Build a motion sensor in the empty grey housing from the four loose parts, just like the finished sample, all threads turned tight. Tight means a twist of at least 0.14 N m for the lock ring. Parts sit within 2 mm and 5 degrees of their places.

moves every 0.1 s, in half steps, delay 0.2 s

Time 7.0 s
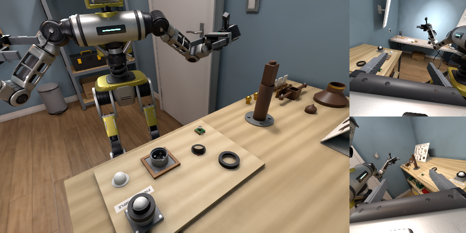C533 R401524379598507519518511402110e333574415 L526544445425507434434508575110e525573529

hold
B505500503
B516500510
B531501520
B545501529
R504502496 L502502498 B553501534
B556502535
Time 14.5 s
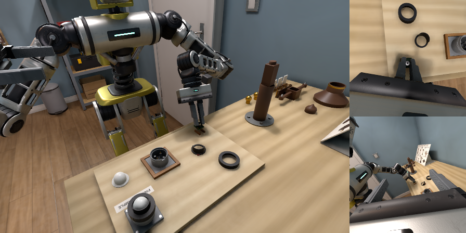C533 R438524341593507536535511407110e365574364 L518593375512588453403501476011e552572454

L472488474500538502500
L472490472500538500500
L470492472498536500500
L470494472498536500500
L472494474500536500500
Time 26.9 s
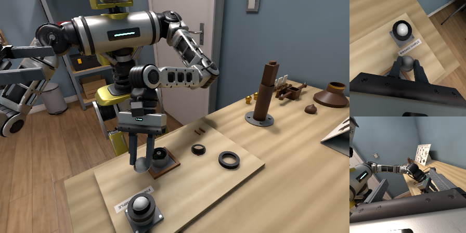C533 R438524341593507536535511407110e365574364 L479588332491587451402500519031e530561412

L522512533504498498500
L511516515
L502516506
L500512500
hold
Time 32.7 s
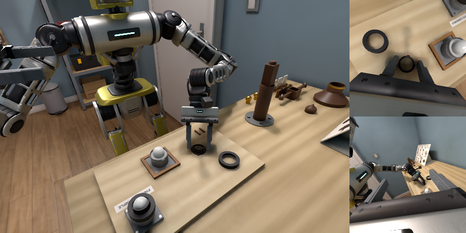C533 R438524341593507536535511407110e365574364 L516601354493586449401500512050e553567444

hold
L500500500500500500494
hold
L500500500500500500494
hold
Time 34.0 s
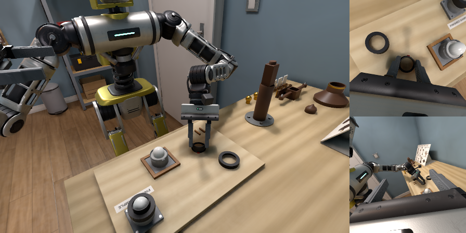C533 R438524341593507536535511407110e365574364 L515596353495586449400500509038e552566442

L461460482502464498500
L453470481498464500500
L449480479496464500500e462484436
L447486477496466498500e468466434
L447488477494466496500e464460432
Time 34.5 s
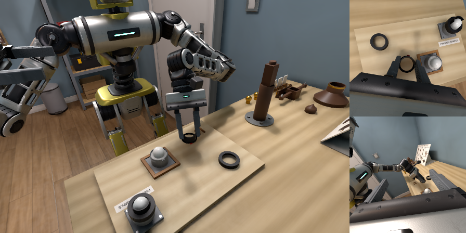C533 R438524341593507536535511407110e365574364 L506585350512586450403500477038e544564425

L447492479492466496500e460460436
L449494479492468498500e455460440
L453498481494474498500e457464450
L459502484496484498500e462470462
L475510491498492500500e479480479
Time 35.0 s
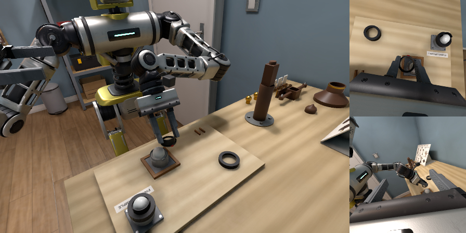C533 R438524341593507536535511407110e365574364 L492583343530582451415500448038e532553408

L490514497e494490492
L498510498e500496498
L500504500
hold
hold
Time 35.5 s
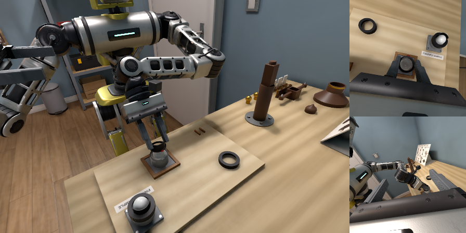C533 R438524341593507536535511407110e365574364 L487585341533581452418499443038e530550406

hold
L500506500500498500500
L500512500e502492498
L500516500e502488496
L500518500e502492498
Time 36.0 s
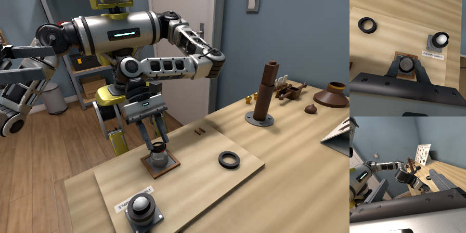C533 R438524341593507536535511407110e365574364 L487587342533581452418499443038e530550406

L500520500e500494498
L500516500e502490498
L500512500502500502500e502490498
L500508500506500504500e502490498
L500508500510500505500e500494498
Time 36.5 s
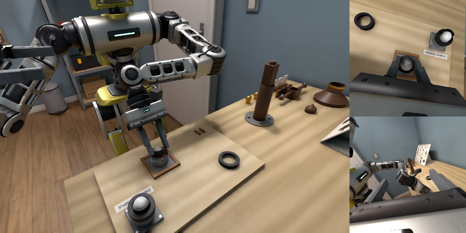C533 R438524341593507536535511407110e365574364 L487591342533582452418499443038e531547405

L500508500510500507500
L500504500506500506500
hold
hold
L500500500500500500510
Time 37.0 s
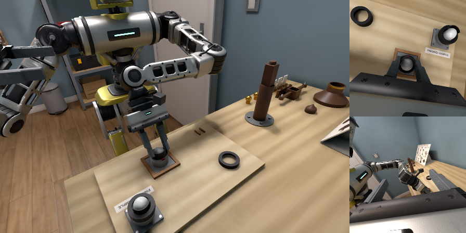C533 R438524341593507536535511407110e365574364 L487592342529586458418500442038e531547405

L500500500500500500509
hold
hold
L500498500
L500486500
L506472500502498502511
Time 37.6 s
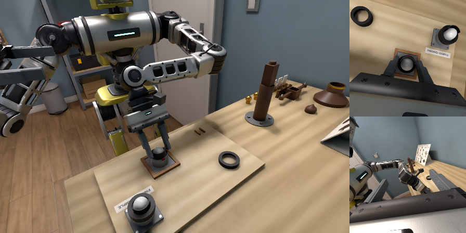C533 R438524341593507536535511407110e365574364 L487592342529586458418500442047e531547405

L528466500506490506500
L556470501511482509529
L570482502515476511500
L574494504517474513500
L572498502517472515500
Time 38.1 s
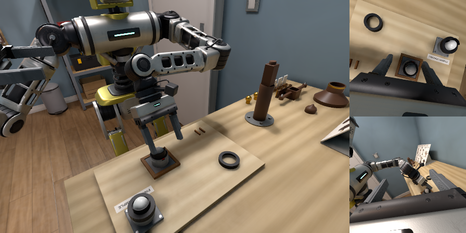C533 R438524341593507536535511407110e365574364 L497585342528590468426499433077e536543407

L572500502515472517500
L572504502513472517500
L572506502513472517500
L572508502511472517500
L570510502509470520500
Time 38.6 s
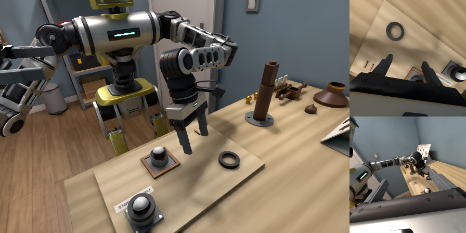C533 R438524341593507536535511407110e365574364 L517586342519597488446500416077e542543412

L568518500509470520500
L564526500509474518500
L550536499507478516500
L534544500505482512500
L518540499502490506500
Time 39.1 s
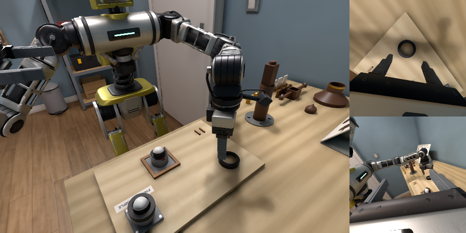C533 R438524341593507536535511407110e365574364 L535592343503600499469500405077e544544414

L506528500
L500514500
hold
hold
hold
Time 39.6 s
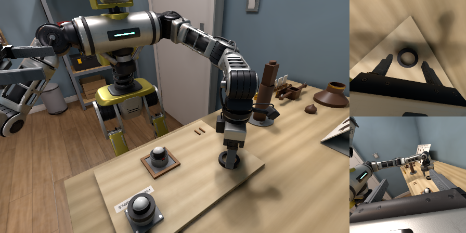C533 R438524341593507536535511407110e365574364 L537598343500600500473500404077e543547414

hold
L500508500500500500494
L500518500
L500522500
L500518500
L500512500
L500510500
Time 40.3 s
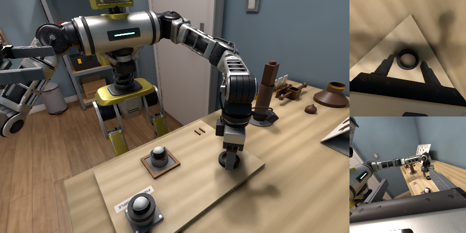C533 R438524341593507536535511407110e365574364 L537602343500600500473500404071e543548414

hold
hold
L500500500500500500494
hold
L500500500500500500494
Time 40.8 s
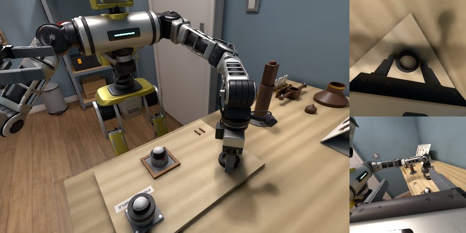C533 R438524341593507536535511407110e365574364 L537603343500600500473500404071e543549414

hold
L500500500500500500494
hold
hold
hold
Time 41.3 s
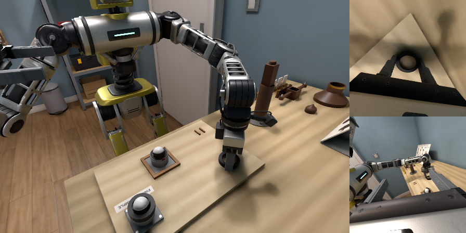C533 R438524341593507536535511407110e365574364 L537603343500600500473500404058e543549414

L500482500500498500494
L498462500500496500500
L496432500500488500500
L492410500500480500500
L482398499500472500500
L468400500500466502500
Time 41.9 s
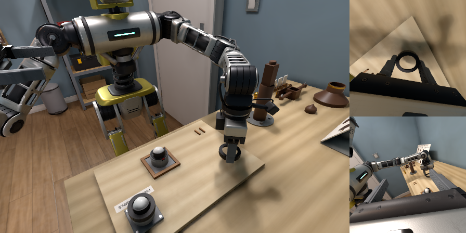C533 R438524341593507536535511407110e365574364 L536590343500600500482500402057e544543414

L448410499500466502500e493450482
L430424500502466500500e489440483
L414446501504466500500e481438477
L402466501504466502500e472450474
Re500498500 L396488502506466504500e460474470
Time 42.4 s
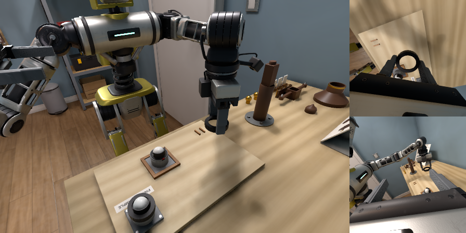C533 R438524341593507536535511407110e365574364 L520568343500600501514501401057e542529409

Re500502500 L392504500508466506500e454484469
L398526500510466505500e452494471
L408544501508466504500
L430568502508468504500
L456582502508474504500
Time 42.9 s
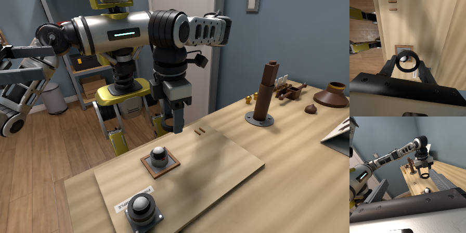C533 R438524341593507536535511407110e365574364 L493571343496600507544508411057e530526401

L478572501504484502500
L492556500500492500500
L498538500
L500524500
hold
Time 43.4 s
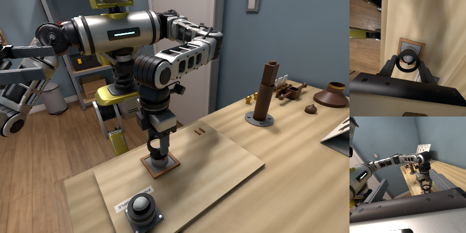C533 R438524341593507536535511407110e365574364 L486588343494599510556512418057e526535400

L500502500
hold
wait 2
L500506500
L500510500
L500512500
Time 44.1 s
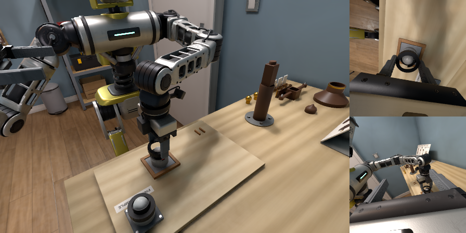C533 R438524341593507536535511407110e365574364 L486590343494599510556512418057e526536400

L500510500
L500510500498500498500
L498510500494500496500
L500508500490500495500
L502508500488500493500
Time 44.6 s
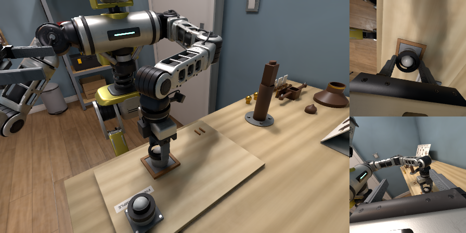C533 R438524341593507536535511407110e365574364 L486593343495600508556510418057e526537400

L500508500490500493500
L500508500494500494500
L500506500
hold
hold
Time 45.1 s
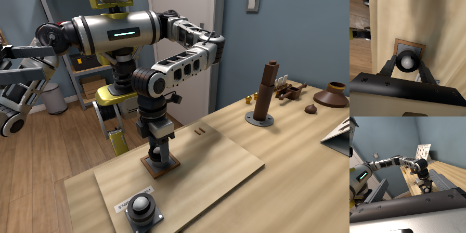C533 R438524341593507536535511407110e365574364 L486595343500600500556500417057e528537401

L500502500500544500500
L500500500500590500500
L500500500500608500500
L500500500500608500500
L500500500500608500500
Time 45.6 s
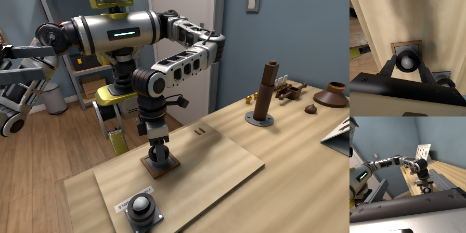C533 R438524341593507536535511407110e365574364 L486595343500600500507500400057e529536401

L500500500500608500500
L500500500500608500500
L500500500500606500500
L500500500500606500500
L498500500500608500500
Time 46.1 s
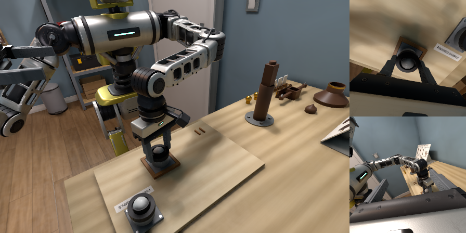C533 R438524341593507536535511407110e365574364 L486595343500600500419500441057e529535401

L498500500500608500500
L500500500500608500500
L500500500500608500500
L500500500500608500500
L500500500500608500500
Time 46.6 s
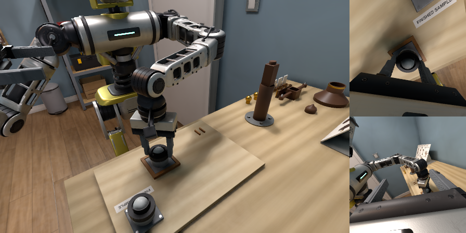C533 R438524341593507536535511407110e365574364 L486595343500600500407500538057e529534401

L500500500500608500500
L500500500500608500500
L500500500500608500500
L500500500500608500500
L500500500500608500500
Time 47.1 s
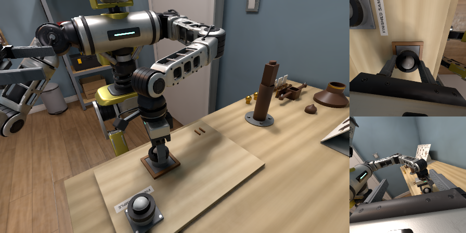C533 R438524341593507536535511407110e365574364 L486595343500600500483500599057e529533401

L500500500500608500500
L500500500500608500500
L500500500500608500500
L500500500500608500500
L500500500500608500500
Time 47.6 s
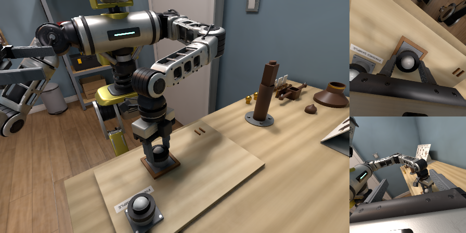C533 R438524341593507536535511407110e365574364 L486595343500600500575500566057e529532401

L500500500500608500500
L500500500500608500500
L500500500500602500500
L500500500500564500500
L500500500500522500500
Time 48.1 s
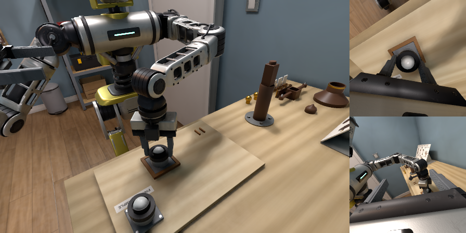C533 R438524341593507536535511407110e365574364 L486595343500600500596500473057e529532401

hold
hold
L500500500500500500510
L500500500500502500508
hold
L500500500500500500500
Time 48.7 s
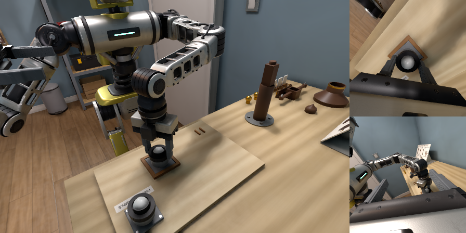C533 R438524341593507536535511407110e365574364 L486595343500600500593500463067e529532401

L500500500500474500500
L500500500500432500500
L500500500500402500500
L500500500500394500500
L500500500500392500500
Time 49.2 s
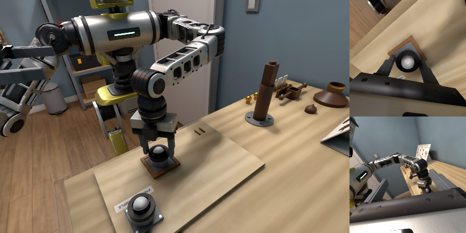C533 R438524341593507536535511407110e365574364 L486595343500600500600500495065e529532401

L500502500500392500500
L500502500500392500500
L500500498500392500500
L500498500500392500500
L500500500500392500500
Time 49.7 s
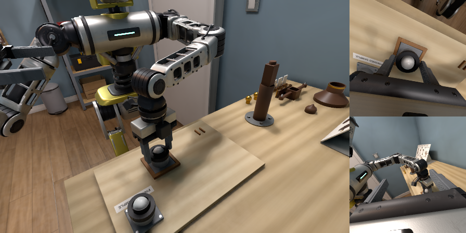C533 R438524341593507536535511407110e365574364 L486595343500600500557500582065e529532401

L500500500500392500500
L500500500500392500500
L500500500500392500500
L500500500500392500500
L500500500500392500500
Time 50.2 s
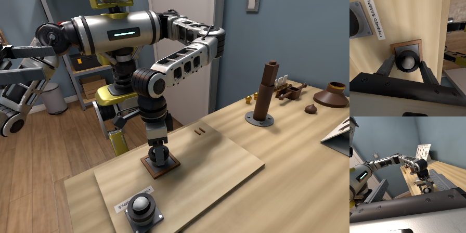C533 R438524341593507536535511407110e365574364 L486595343500600500460500592065e529533401

L500500500500392500500
L500500500500392500500
L500500500500392500500
L500500500500392498500
L500500500500392498500
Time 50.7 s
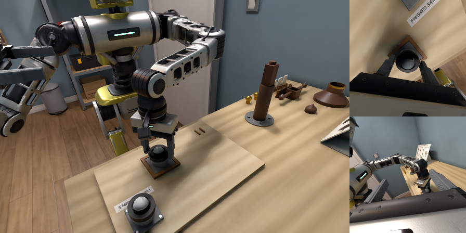C533 R438524341593507536535511407110e365574364 L486595343500600500401500514065e529534401

L500500500500394500500
L500500500500392500500
L500500500500392500500e500512502
L500500500500392500500
L500500500500414500500
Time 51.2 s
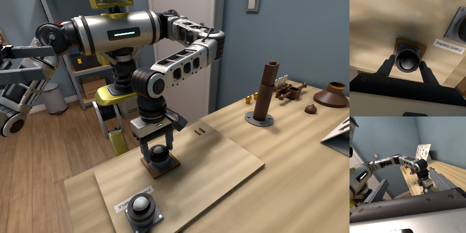C533 R438524341593507536535511407110e365574364 L486595343501600500436500423065e528535401

L500500500500452500500
L500500502500480500500
L500500500
hold
hold
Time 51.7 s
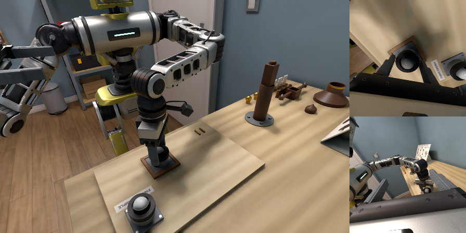C533 R438524341593507536535511407110e365574364 L486595343500600500484500401065e529536401

L500500500500500500494
hold
L500500500500500500494
hold
hold
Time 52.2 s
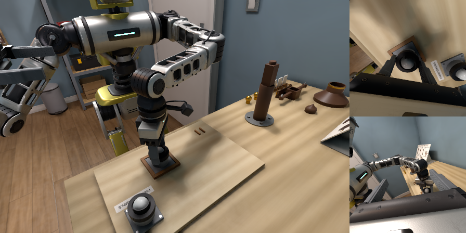C533 R438524341593507536535511407110e365574364 L486595343500600500484500401058e528536401

hold
L500500500500526500494
L500500500500568500500
L500500500500598500500
L500500500500608500500
L500500500500610500500
